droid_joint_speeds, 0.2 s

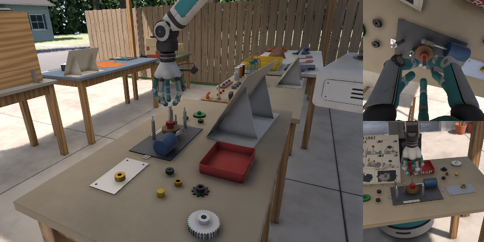R joints -11 50 81 0 49 -57, 679 117 158, 1 0 -100, 38 92 0, 41, tips 0 -28 146, 27 -8 147, 17 23 147, -17 23 146, -27 -9 147. Torso joints 832. Camera 44 775 438, 61 -70 -37, -76 -65 -3

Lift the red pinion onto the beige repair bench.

[-0.02, 0.24, -0.06, 0.00, -0.18, 0.02, 0.74, 0.000, 0.000, 0.000, 0.000, 0.000, 0.000, 0.000, 0.000, 0.000, 0.000, 0.000, 0.000, 0.000, 0.000, 0.000, 0.000]
